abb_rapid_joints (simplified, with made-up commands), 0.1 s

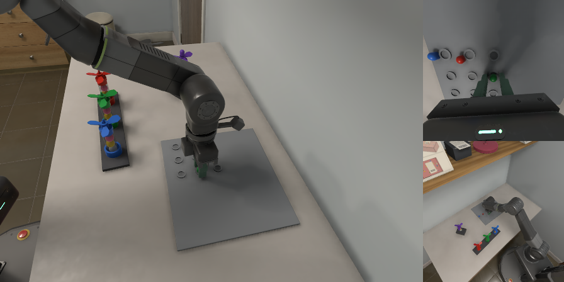R joints -23 57 65 0 59 1, 649 182 22, 0 0 -100, 37 -93 0, 26. Torso joints 400. Base. Camera 670 -244 573, 1 69 -72, 100 4 5
MoveAbsJ [-23.2,56.7,64.9,0.1,58.6,1.1], v10, fine, tool0;
g_MoveTo 26.3;
Set_torso [399.8];
Set_base [0.0,0.0,0.0];

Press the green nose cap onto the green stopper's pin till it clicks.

g_MoveTo 0.3;
Set_base [-0.2,0.1,0.0];
